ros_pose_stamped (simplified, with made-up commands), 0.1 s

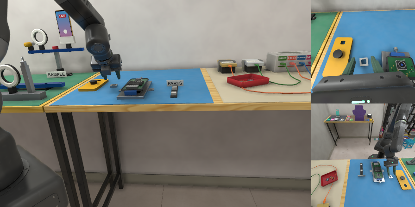R 580 188 912, 54 46 -71, 64 -77 0, 47. Camera 23 -518 1100, 72 61 -35, 63 -78 -6
pose: {position: {x: 0.5805, y: 0.1878, z: 0.9118}, orientation: {x: -0.869, y: -0.315, z: -0.359, w: 0.132}}
gripper: {position: 0.0468}

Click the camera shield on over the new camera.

pose: {position: {x: 0.5840, y: 0.1905, z: 0.9030}, orientation: {x: -0.869, y: -0.315, z: -0.359, w: 0.132}}
